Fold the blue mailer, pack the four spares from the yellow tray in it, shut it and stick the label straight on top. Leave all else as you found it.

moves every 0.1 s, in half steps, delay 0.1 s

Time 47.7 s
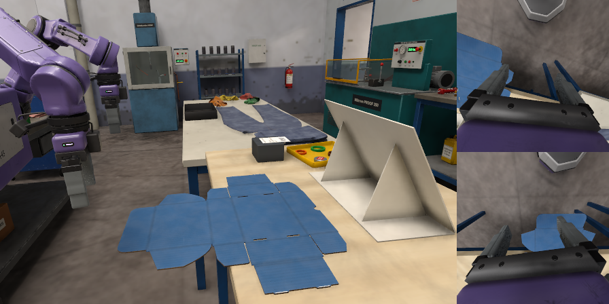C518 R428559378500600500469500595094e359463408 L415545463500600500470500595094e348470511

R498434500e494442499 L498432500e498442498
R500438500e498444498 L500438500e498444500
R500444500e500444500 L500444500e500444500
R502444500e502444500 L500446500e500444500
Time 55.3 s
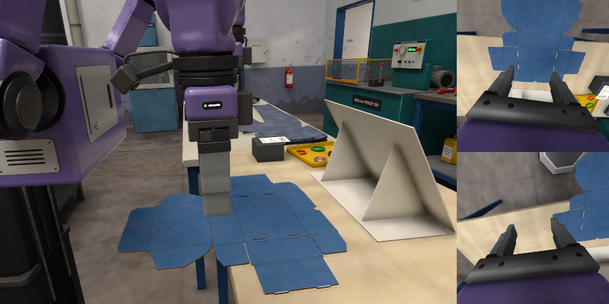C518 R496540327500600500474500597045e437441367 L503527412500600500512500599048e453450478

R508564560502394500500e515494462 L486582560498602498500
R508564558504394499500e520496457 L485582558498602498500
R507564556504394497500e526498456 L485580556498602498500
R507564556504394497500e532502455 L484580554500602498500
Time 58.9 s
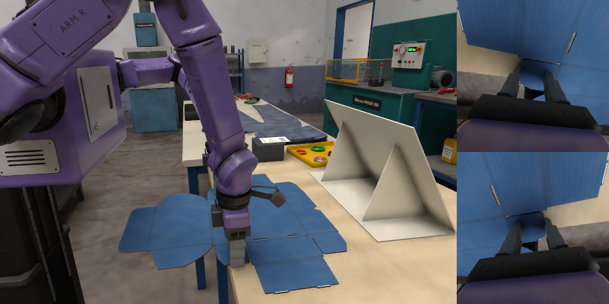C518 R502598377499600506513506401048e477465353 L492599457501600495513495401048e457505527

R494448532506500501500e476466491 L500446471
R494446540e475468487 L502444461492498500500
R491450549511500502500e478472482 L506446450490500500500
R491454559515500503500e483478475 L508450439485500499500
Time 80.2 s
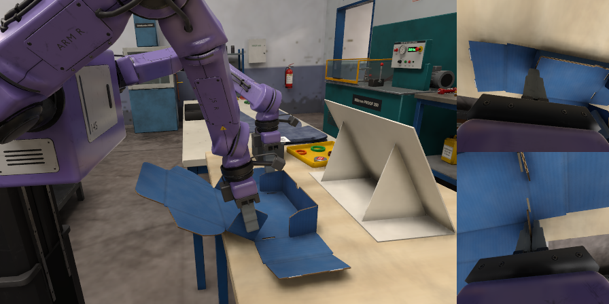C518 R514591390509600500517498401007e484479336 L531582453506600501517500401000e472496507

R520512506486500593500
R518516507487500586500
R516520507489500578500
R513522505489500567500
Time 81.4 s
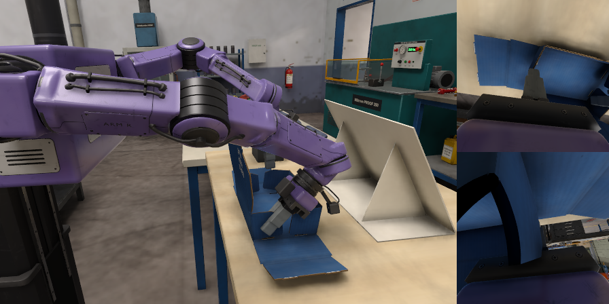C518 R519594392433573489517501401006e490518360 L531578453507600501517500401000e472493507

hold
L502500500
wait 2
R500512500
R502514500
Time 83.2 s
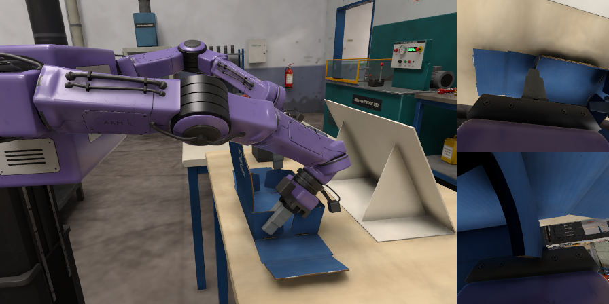C518 R520594392434574489517500401006e491517360 L538580454514599501513500401000e473496506

L484522499
R498500498498500502500 L485524499
R504506497500504500500
R510510498500508498500
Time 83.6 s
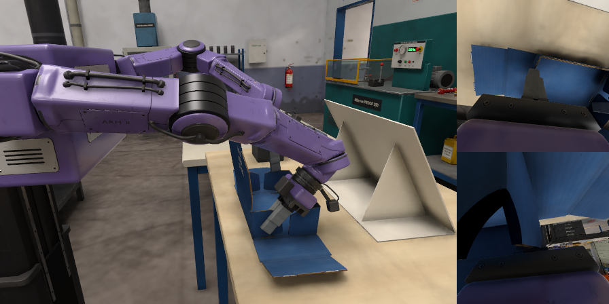C518 R519593392434574489516500401006e491517360 L535582453514599501513500401000e472496507

R510512498500508500500
R508512498501506504500
hold
R502504502501500504500
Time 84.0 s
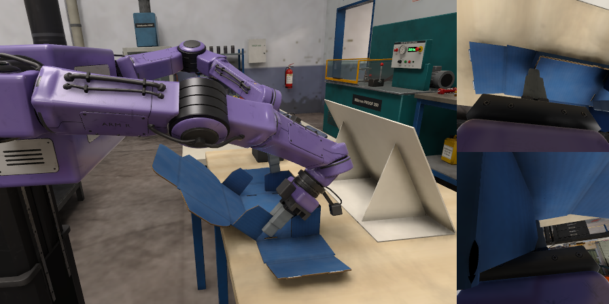C518 R520595392433574492512500401006e490519360 L536583453514599501513500401000e473496506

R500502502
hold
hold
hold
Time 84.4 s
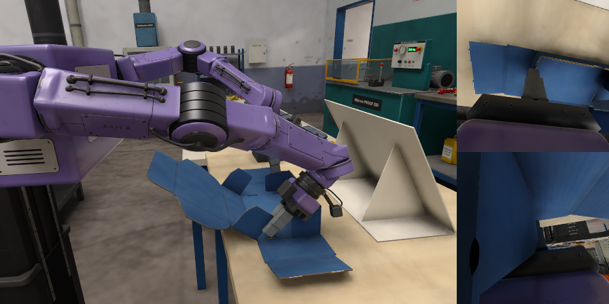C518 R520595392432573492513500401006e490520361 L536583453514599501513500401000e473496506

hold
hold
R504502501
hold
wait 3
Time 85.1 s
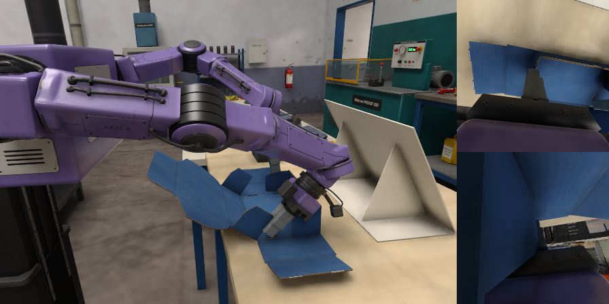C518 R521595392432573492513500401006e490521361 L536583453514599501513500401000e473496506

R502502502498500500530
hold
hold
hold
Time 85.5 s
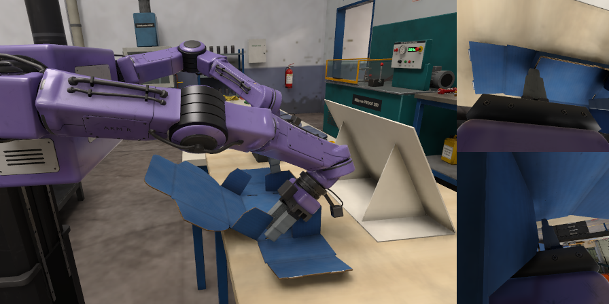C518 R521595392432573491513500401036e489521362 L536583453514599501513500401000e473496506

R502498502502500491500
R507494503503500477500
R509488502506500458500
R504486499507500442500 L502506502500500502500
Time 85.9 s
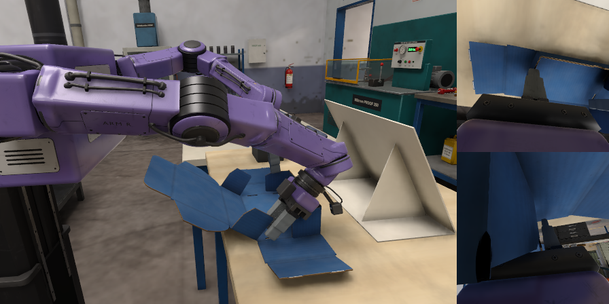C518 R521595392440579492513500401036e491513357 L536583453514599501513500401000e473496506

R495484497510500429500e494350399 L504504501501500504500
R485486497512500420500 L507504503
R478486500513500414500
R474488501514500416500
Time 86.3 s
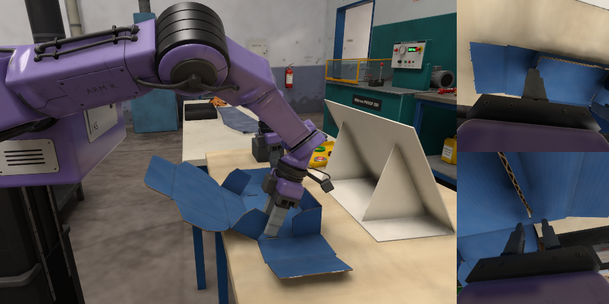C518 R520592391477597496512498401036e489489342 L536582453512599502513500401000e473496506

R472492504513498422500
R476496503511498443500
R484498501507498466500
hold
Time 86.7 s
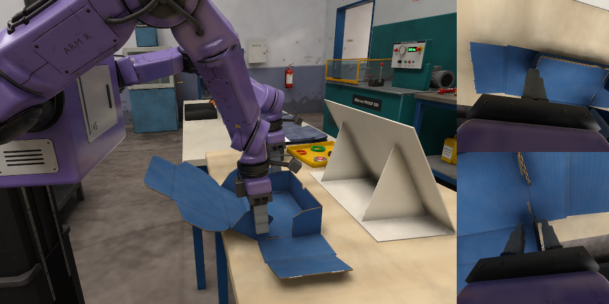C518 R516591391514599501512500401036e481472345 L536582453513599502513500401000e473497506

R500502500 L502506500
hold
hold
hold
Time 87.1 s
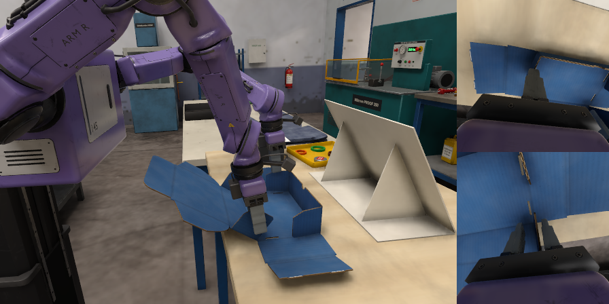C518 R516591391516599502512500401036e481471346 L536582453512599502513500401000e473496506

hold
R498500500500500492493
R496500499502500487500
R495500497502500487493
R498500498
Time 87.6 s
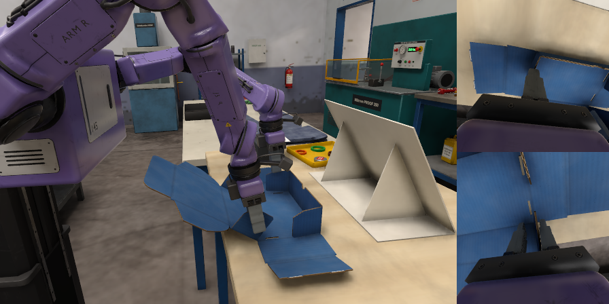C518 R515591391520598502512500401024e479468350 L536582453512599502513500401000e473496506

R500500500502500498493
R502502500500500500500
R506502501498500513493
R511502502495500526500
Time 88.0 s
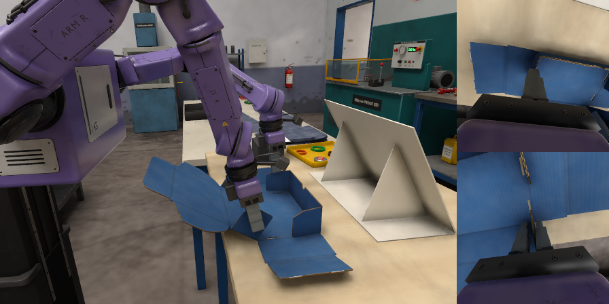C518 R515591391521598503512500401010e479468350 L536582453512599502513500401000e473496506

R517502503493500546497
R520504500492500563500
R523508502490500573497
R523510502492500579500
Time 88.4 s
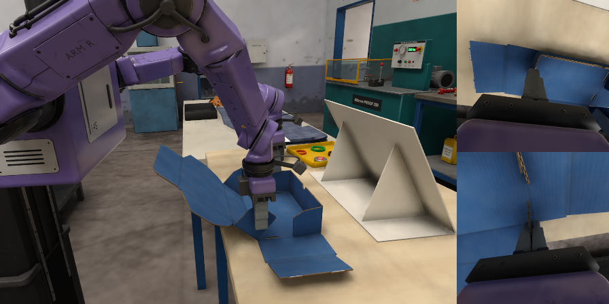C518 R518591391492600498513499401007e486481341 L536582453513599502513500401000e473496506

R521512504491500577500
R519514504490500573500
R515516505491500565500
R513516504493500556500
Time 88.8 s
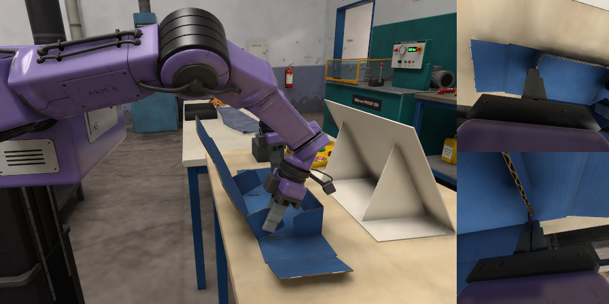C518 R522593392453588494513500401006e492502350 L536582453512599502513500401000e473496506

R509514504495500546500
R507512503495500536500 L500502500
L500486502
R502506500498500511500 L500470502
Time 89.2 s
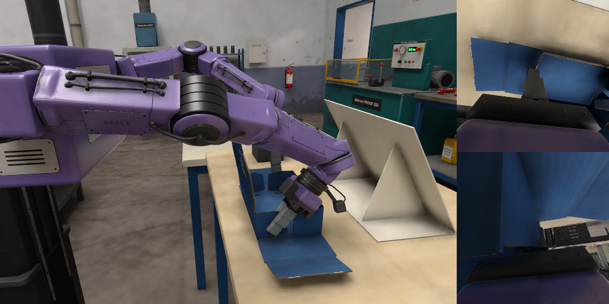C518 R523595392434575492513500401007e489521363 L537582453512599502513500401000e473496506

L500468502
hold
L502492498
hold
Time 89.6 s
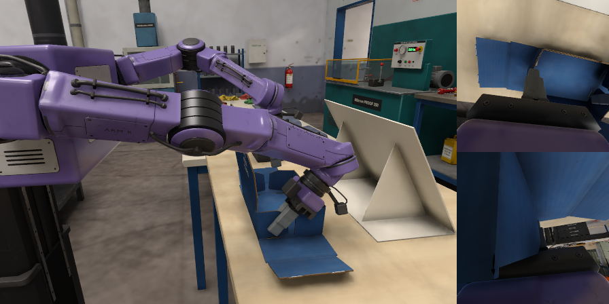C518 R523595392434574492512500401006e488523365 L536578454512599502513500401000e472494506

R496504499
hold
hold
hold
hold
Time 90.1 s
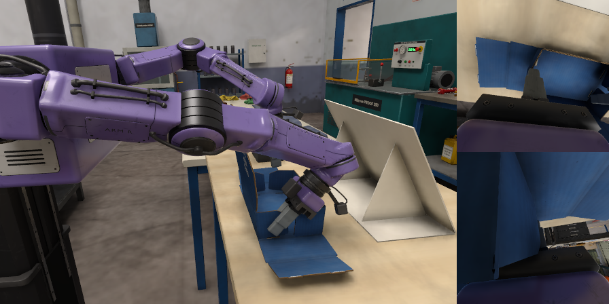C518 R523595392434575492512500401006e489523364 L536578453512599502513500401000e472494506

hold
L502502500
hold
hold
L502500500
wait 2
L496492519494502522540
L488486541489504537540e498520511
L472488583481506537533e472528553
L457498619474506524500
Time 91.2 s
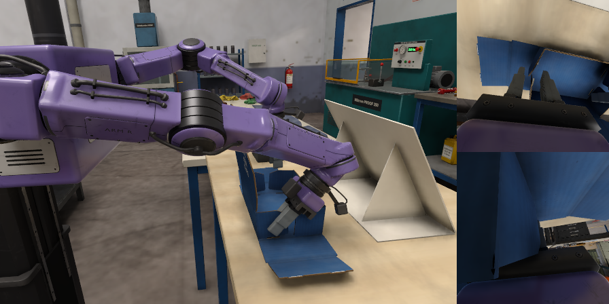C518 R523595392434575492512500401006e489523364 L536577457501600499512499401051e472496508

L448514647469504508500
L446528656467502498500
L451550653468500492500
L458568643471498488500
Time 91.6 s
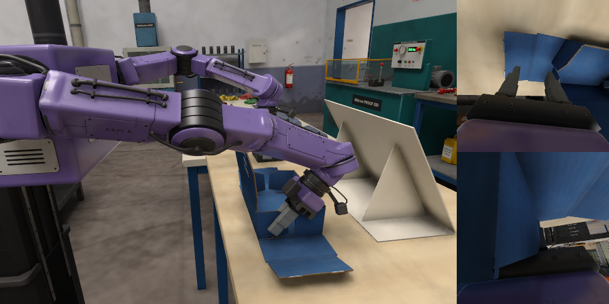C518 R523595392434575492512500401006e489523364 L528579479496598482510483402051e456502527

L466586623485498489500
L475594597502498491500
L486586560522498496500e493526507
L494570522531500502500
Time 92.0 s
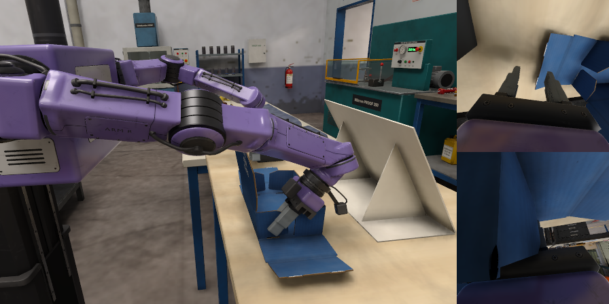C518 R523595392434575492512500401006e489523364 L523592498502597475510475404051e447508533

L500540482518500507500
L503516453496502511500
L501496436473504516500
L501488433461506520500
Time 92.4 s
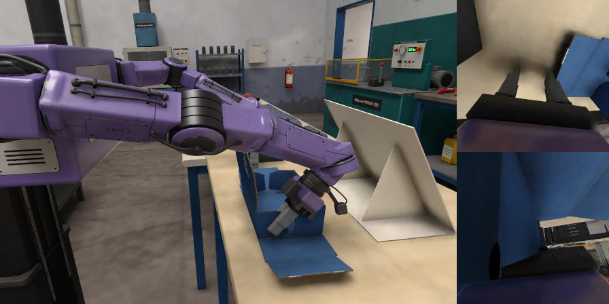C518 R523595392434575492513500401006e489523364 L522598496498598482510482402051e452509531

L498488421465508528500
L499490413474510532500
L497486417485512536500
L496480429493514536500
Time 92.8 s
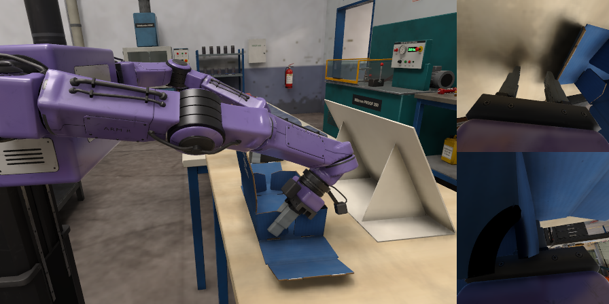C518 R523594392434575491514500401007e489523364 L522594486484592465510466406050e458511526

L494470438497514537500
L495460444501514535500
L495448436498510531500
L499442437499508525500
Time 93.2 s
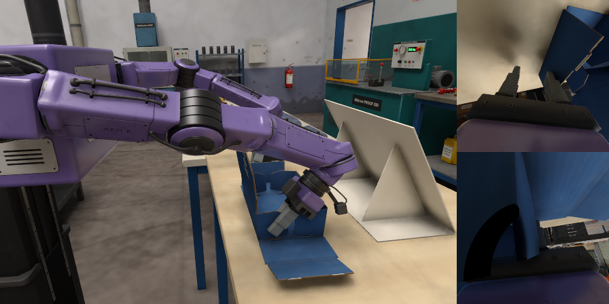C518 R523594392434575491514500401007e489523364 L521589477465587464509465407051e467510517

L502450428499506516500e531488461
L506460419
L510476408
L513486402
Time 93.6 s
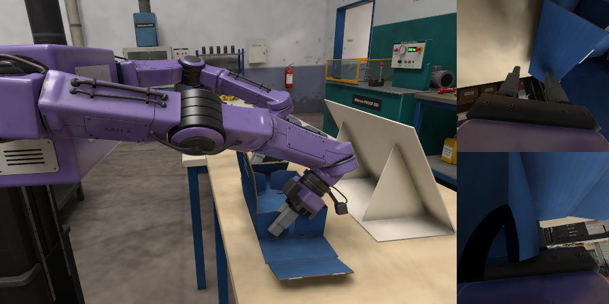C518 R523594392434575491513500401007e488523365 L521581466457583465510466406051e471508511

L514492395
L512494400
L511504422504500501500
L507516452513500502500
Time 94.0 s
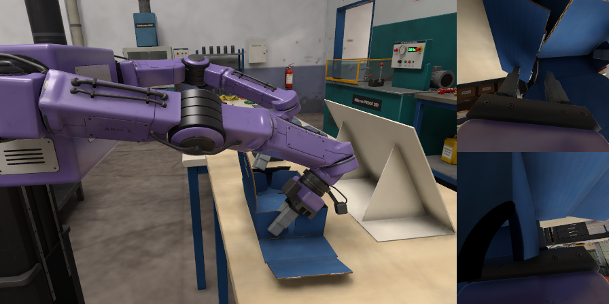C518 R523594392434575491513500401006e488523365 L523579450456583465510466406052e476507503

L503536477521500502500
L504552487527500503500
L504556499531500504500
L502550512535500503500
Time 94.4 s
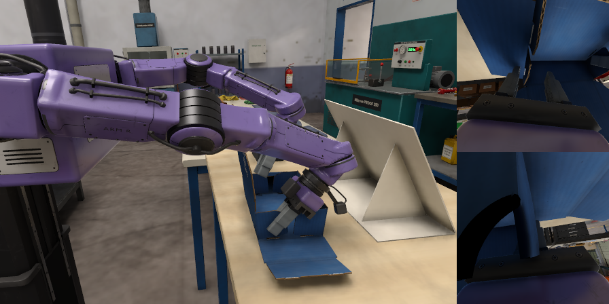C518 R523594392434575491513500401007e489523364 L523584445455586475510478403051e479508495

L499548525535500503500
L498544529533500503500
L499532525
L501518516513500502500
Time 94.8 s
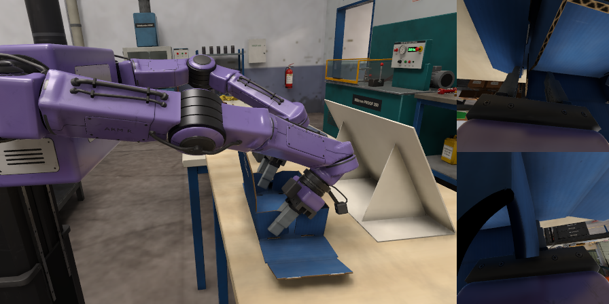C518 R523594392434575491513500401006e488523365 L523591449454588492510496401051e481509489

hold
hold
hold
hold
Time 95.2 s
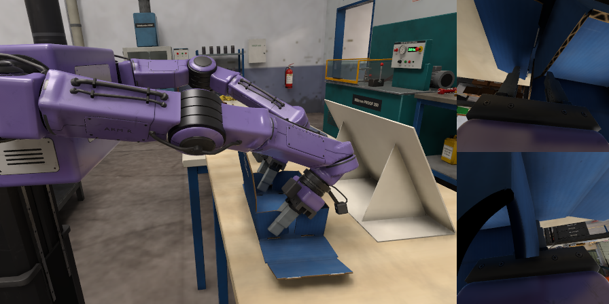C518 R523594392434575491513500401006e488523365 L523592450453588495510500401051e481509489

L500502500500500500484
hold
hold
L502502500
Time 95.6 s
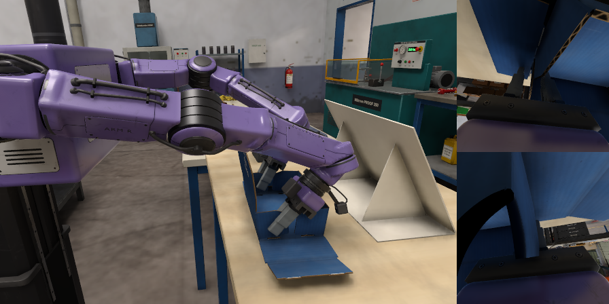C518 R523594392434575492513500401006e488523365 L523592450453588495510500401035e481509489

L508472500501500496500e496488513
L517420503504502487500
L529390531505504476500
L533396575506506470500
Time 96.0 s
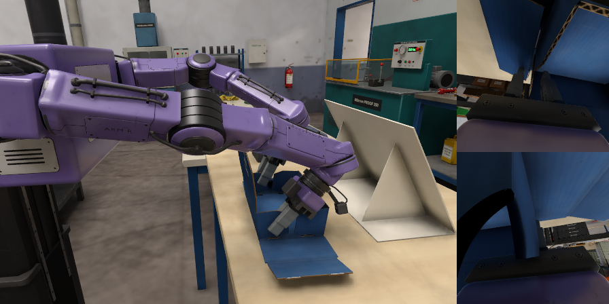C518 R523594392434575492513500401006e488523365 L524583451458591497510501400035e480503492

L532432610506504470500
L528466619505504476500
L521486594505502483500
L513496554
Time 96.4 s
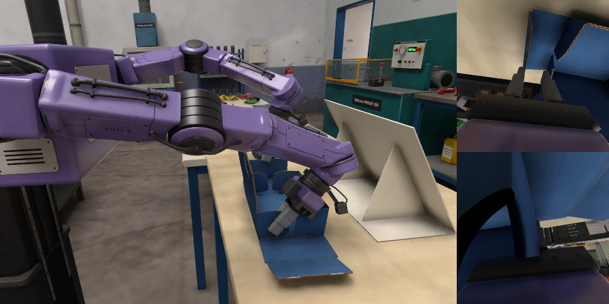C518 R523594392434575491513500401006e488523365 L529575468472596500508503400035e474495504

hold
hold
hold
L502524500502502502500
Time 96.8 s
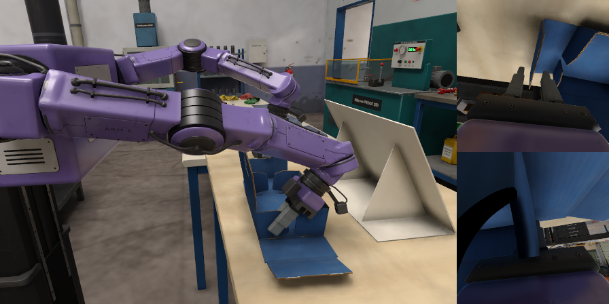C518 R523594392434575492513500401006e488523365 L530574470474597501508503400035e473495505

L502544500504502501500
L500566500
L500570500e509538494
L500562502e504536499
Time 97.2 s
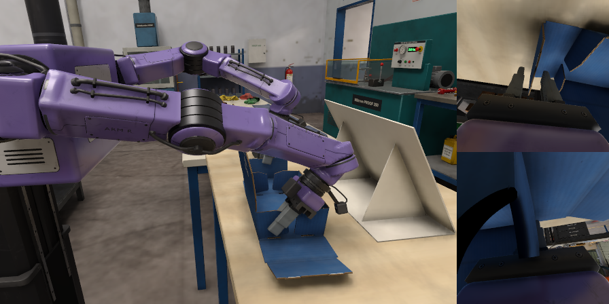C518 R523594392434575492513500401006e489523365 L530582470473596503507505400035e475499504

L500548502
L502530502
hold
hold
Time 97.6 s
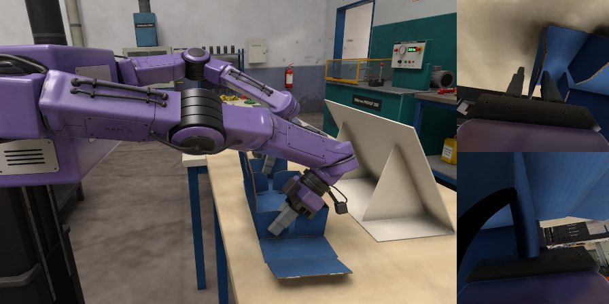C518 R523594392434575492513500401006e489523364 L530589471474596503507505400035e475503503

hold
hold
L500500500500500500495
hold
L502500500500500500495
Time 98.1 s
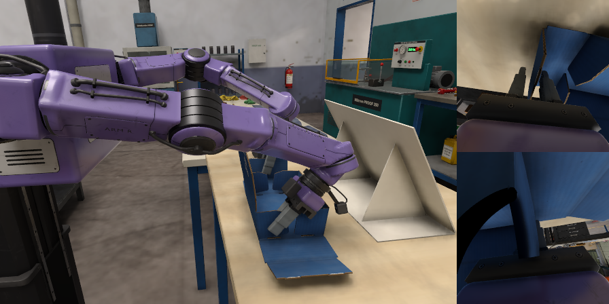C518 R523594392434575492513500401006e489523364 L529589471474596503507505400030e475503503

L502502500
L502502500500500500495
hold
L502502500500500500495
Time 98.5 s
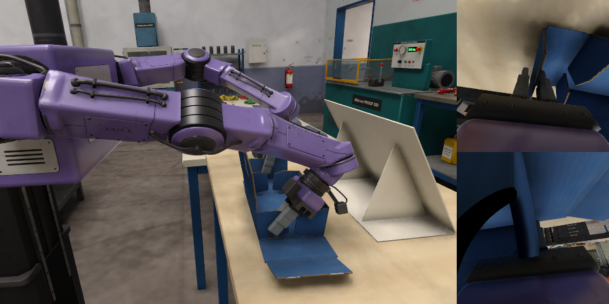C518 R523594392434575492513500401006e489523364 L530589470474596503507505400020e475503503

hold
L502500500500500500495
hold
L502500500500500500497
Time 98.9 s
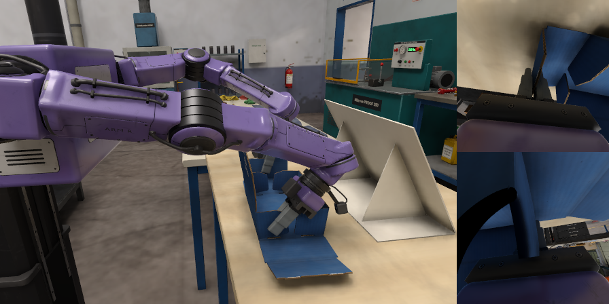C518 R523594392434575492513500401006e489523364 L530589470474596503507505400010e475503503

hold
L502502502500500500497
hold
L501494496511500502500
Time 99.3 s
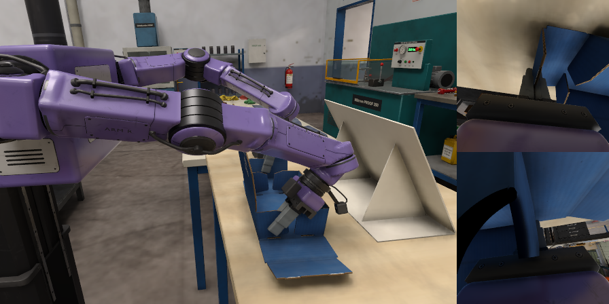C518 R523594392434575492513500401006e489523364 L530589470474597503507505400006e475503504

L504478487529500502500
L503464477544500503500
L504456469550500504500
L505456462550500504500
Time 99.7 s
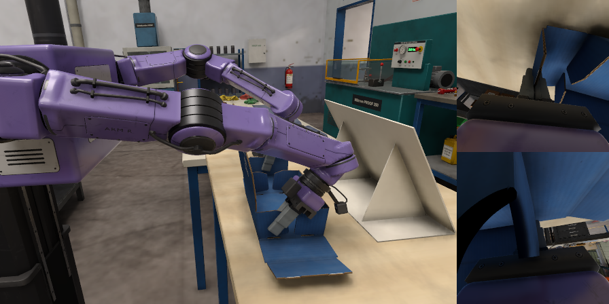C518 R523594392434575492513500401006e489523364 L530584468472594520507523403006e479499495

L506460458546500503500
L507464454541500502500
L507468452535500503500
L508472447533502502500
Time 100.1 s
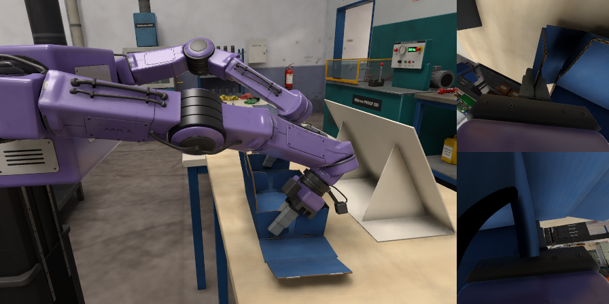C518 R523594392434575492513500401006e489523364 L530578462470585543506546412006e482497479

L507476445531502500500
L507482444527502501500
L507486442524500499500
L506492450518502500500
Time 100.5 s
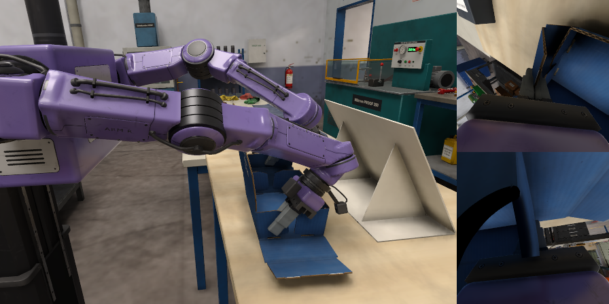C518 R523594392434575492513500401006e489523364 L531574453469577556505560420006e483500464

L505496466512502500500
L505500483
hold
hold
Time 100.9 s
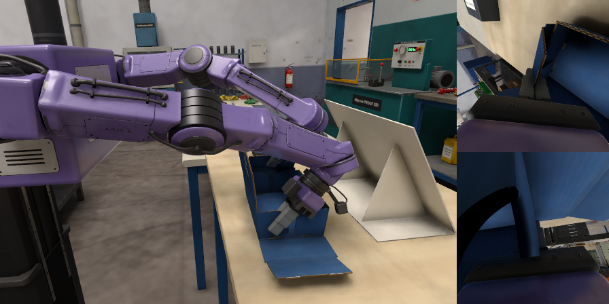C518 R523594392434575492513500401006e489523364 L531574449468573560505565424006e482503457

hold
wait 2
L504502497500502498540
L504502497500502498540
L504500497500502498540
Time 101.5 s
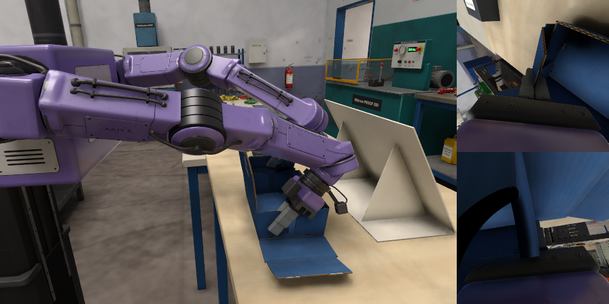C518 R523594392434575492513500401006e489523364 L531574449469574560505565424036e482503457

L502500500500500498516
hold
hold
L504482497492500500500
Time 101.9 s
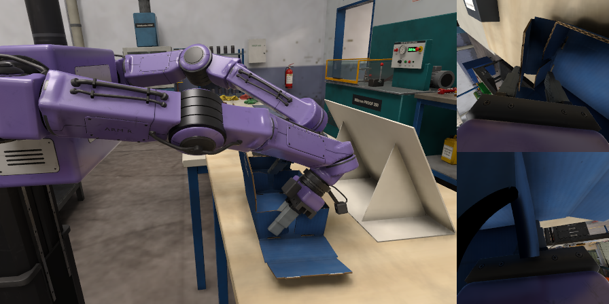C518 R523594392434575492513500401006e489523364 L531574449470574560506564424052e482502458

L505450495475502499500e501450547
L505432513454502497500e494420603
L500438551434500495500e483418669
L497458578425500495500
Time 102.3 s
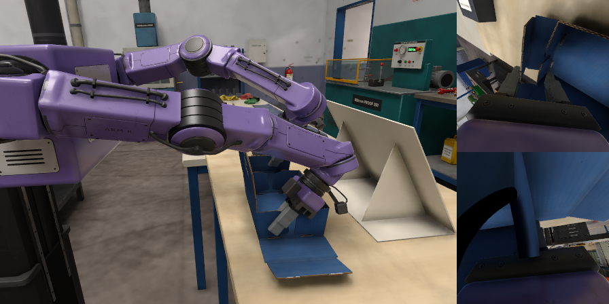C518 R523594392434575492513500401006e489523365 L531566450471584546505549413052e482492470

L496472582431500493500
L496482562448500496500
L499490535471500498500
hold
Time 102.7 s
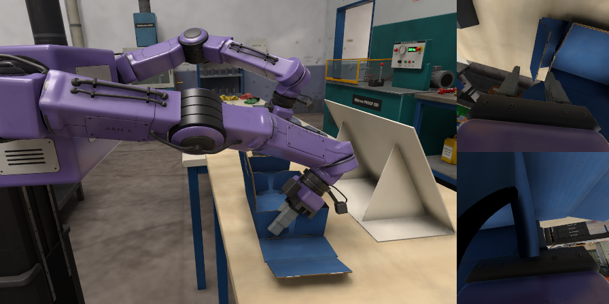C518 R523594393434575492512500401006e489523364 L531562462473595516506519402052e476488494

L502500502
hold
hold
L493506516476500501500
L486510531449500502500
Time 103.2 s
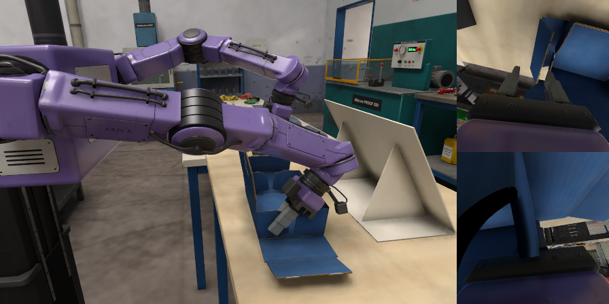C518 R523594392434575492512500401006e489523364 L531562462473595515506517402052e476488496

L479512549427502502500
L477510556419502502500
L475508556417502503500
L476508554417500503500
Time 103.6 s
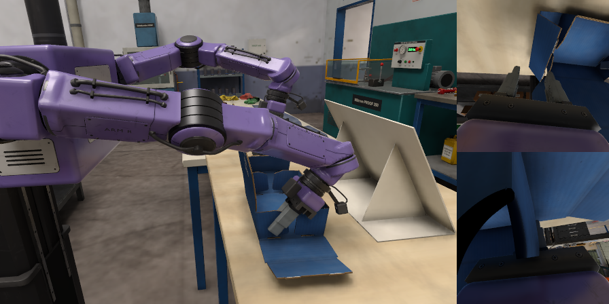C518 R523594392434575492512500401006e489523364 L527563469472594480505481402052e467495515

L477516548421500502500
L482534540429500502500
L487574519451502502500e487574519
L496612489
